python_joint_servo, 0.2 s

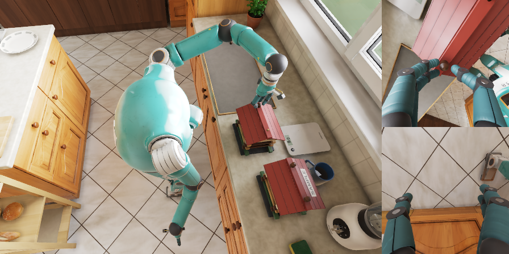R joints 34 1 143 67 164 53 -35, 3 -435 414, 1 0 -100, 0 100 0, 126, tips 0 -75 146, 12 74 147, -12 74 147. L joints 120 37 -74 83 -71 97 -76, 457 -13 1115, 2 0 -100, -87 -50 -2, 22, tips 0 20 145, 12 -19 147, -12 -18 146. Torso joints 466. Base. Camera 75 -525 1866, 7 50 -86, 99 -14 0
right.servo_j([0.588, 0.014, 2.498, 1.163, 2.863, 0.926, -0.609])
right.gripper.move(0.126)
right.move_thumb(0.000, -0.075, 0.146)
right.move_index(0.012, 0.074, 0.147)
right.move_middle(-0.012, 0.074, 0.147)
left.servo_j([2.088, 0.637, -1.286, 1.449, -1.246, 1.690, -1.325])
left.gripper.move(0.022)
left.move_thumb(0.000, 0.020, 0.145)
left.move_index(0.012, -0.019, 0.147)
left.move_middle(-0.012, -0.018, 0.146)
torso.move(0.466)
base.move(0.000, 0.000, 0.000)

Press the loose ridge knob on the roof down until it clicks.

left.servo_j([2.103, 0.628, -1.275, 1.385, -1.219, 1.729, -1.365])
left.move_index(0.012, -0.020, 0.146)
left.move_middle(-0.012, -0.019, 0.146)
